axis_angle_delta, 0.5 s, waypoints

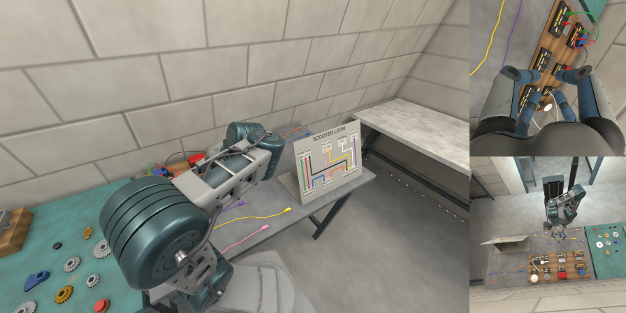R 426 -8 1100, 52 15 -84, 82 -34 45, 44, tips 0 -31 158, 32 0 158, 0 32 158, -31 0 158. Base. Head -28 42. Camera 14 125 1554, 65 -34 -67, -46 -89 0

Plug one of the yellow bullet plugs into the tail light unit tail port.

position: -3.7 10.0 -4.4; rotation: 0.87 0.47 -0.10 32.7; gripper: 4.4; index: 0.0 0.0 0.0; middle: 0.0 0.0 0.0; ring: 0.1 0.0 0.0
base: 0.0 0.0 0.0
